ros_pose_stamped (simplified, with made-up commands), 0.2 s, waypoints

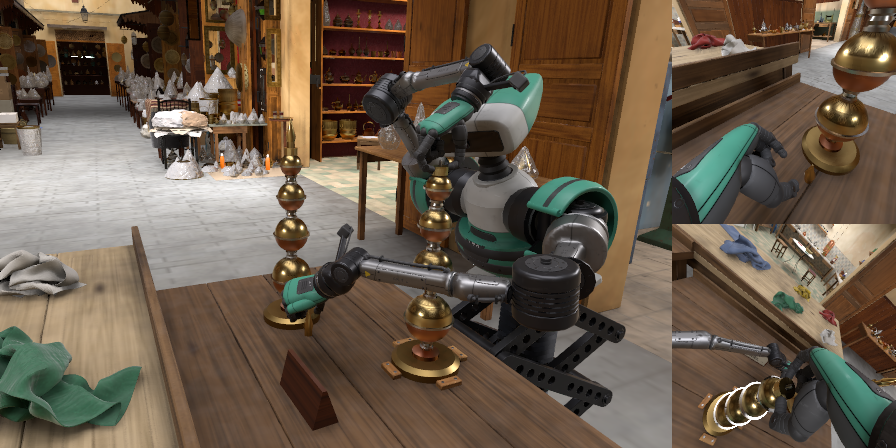R 382 118 402, -1 -1 -100, 100 -1 -1, 15, tips 18 27 106, 17 68 108, 7 45 63, -10 42 56, -22 42 51. L 586 -47 90, -29 -49 -82, -86 50 0, 21, tips 15 -21 125, 15 -72 125, 6 -43 74, -10 -40 66, -21 -39 60. Base. Camera 950 877 578, -41 -87 -29, -91 42 2
right_pose: {position: {x: 0.3820, y: 0.1179, z: 0.4023}, orientation: {x: 0.712, y: 0.702, z: -0.004, w: 0.001}}
right_gripper: {position: 0.0151}
right_thumb: {thumb_x: 0.0175, thumb_y: 0.0266, thumb_z: 0.1064}
right_index: {index_x: 0.0171, index_y: 0.0681, index_z: 0.1085}
right_middle: {middle_x: 0.0066, middle_y: 0.0451, middle_z: 0.0630}
right_ring: {ring_x: -0.0103, ring_y: 0.0423, ring_z: 0.0561}
right_little: {little_x: -0.0220, little_y: 0.0420, little_z: 0.0506}
left_pose: {position: {x: 0.5856, y: -0.0469, z: 0.0901}, orientation: {x: 0.476, y: -0.827, z: 0.147, w: 0.259}}
left_gripper: {position: 0.0212}
left_thumb: {thumb_x: 0.0152, thumb_y: -0.0213, thumb_z: 0.1246}
left_index: {index_x: 0.0155, index_y: -0.0719, index_z: 0.1251}
left_middle: {middle_x: 0.0064, middle_y: -0.0433, middle_z: 0.0740}
left_ring: {ring_x: -0.0098, ring_y: -0.0402, ring_z: 0.0661}
left_little: {little_x: -0.0214, little_y: -0.0393, little_z: 0.0596}
base: {forward: 0.0000, left: 0.0000, turn_left: 0.000}

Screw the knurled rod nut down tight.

right_pose: {position: {x: 0.3841, y: 0.1184, z: 0.4023}, orientation: {x: 0.361, y: 0.933, z: -0.002, w: -0.004}}
right_gripper: {position: 0.0184}
right_thumb: {thumb_x: 0.0176, thumb_y: 0.0245, thumb_z: 0.1064}
right_index: {index_x: 0.0170, index_y: 0.0706, index_z: 0.1077}
right_middle: {middle_x: 0.0066, middle_y: 0.0447, middle_z: 0.0633}
right_ring: {ring_x: -0.0096, ring_y: 0.0415, ring_z: 0.0570}
right_little: {little_x: -0.0212, little_y: 0.0409, little_z: 0.0517}
left_pose: {position: {x: 0.5854, y: -0.0477, z: 0.0897}, orientation: {x: 0.473, y: -0.829, z: 0.146, w: 0.259}}
left_thumb: {thumb_x: 0.0154, thumb_y: -0.0212, thumb_z: 0.1246}
left_index: {index_x: 0.0153, index_y: -0.0711, index_z: 0.1252}
left_middle: {middle_x: 0.0066, middle_y: -0.0432, middle_z: 0.0736}
left_ring: {ring_x: -0.0098, ring_y: -0.0405, ring_z: 0.0655}
left_little: {little_x: -0.0211, little_y: -0.0396, little_z: 0.0588}
base: {forward: 0.0004, left: 0.0002, turn_left: -0.001}
